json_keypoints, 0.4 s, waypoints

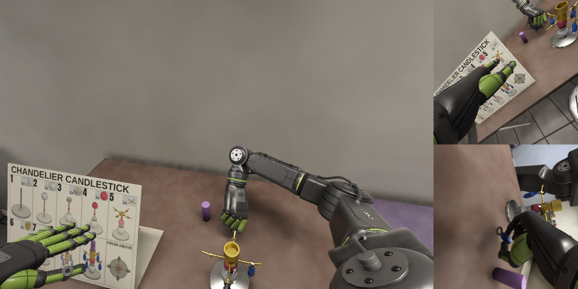R 390 -311 37, 16 39 -91, -93 36 -1, 6, tips 17 31 107, 19 61 107, 6 43 69, -10 40 61, -21 39 55. L 392 104 208, 1 0 -100, -58 82 -1, 47, tips 69 -88 87, 34 -144 96, 6 -155 100, -23 -148 93, -49 -123 83. Base. Camera 94 -53 625, 66 -48 -58, -59 -81 0
{"right": {"points": [370.3, -357.6, 145.8, 401.8, -315.2, 37.3, 377.9, -305.9, 37.0], "thumb": [17.3, 31.4, 106.7], "index": [18.5, 60.5, 107.2], "middle": [6.2, 43.5, 69.0], "ring": [-9.8, 39.9, 61.0], "little": [-21.2, 39.3, 55.4]}, "left": {"points": [391.0, 104.3, 327.8, 372.8, 131.1, 207.6, 411.4, 76.3, 208.1], "thumb": [68.7, -87.6, 86.8], "index": [34.0, -143.7, 96.3], "middle": [5.8, -155.5, 99.8], "ring": [-23.1, -147.8, 93.3], "little": [-49.0, -123.0, 83.2]}, "base": [0.0, 0.0, 0.000]}

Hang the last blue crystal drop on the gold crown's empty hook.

{"right": {"points": [377.8, -292.0, 182.4, 401.9, -277.7, 65.1, 381.9, -265.2, 64.9], "thumb": [17.3, 32.4, 105.7], "index": [18.2, 58.5, 106.2], "middle": [6.2, 43.5, 67.0], "ring": [-9.8, 40.9, 59.8], "little": [-21.0, 40.3, 54.1]}, "left": {"points": [391.3, 104.9, 327.4, 372.8, 131.7, 207.2, 411.5, 76.9, 207.7], "thumb": [68.7, -87.7, 87.1], "index": [34.2, -145.8, 93.7], "middle": [5.7, -157.4, 97.0], "ring": [-23.2, -147.9, 93.2], "little": [-49.2, -123.4, 81.6]}, "base": [0.1, 0.0, 0.000]}
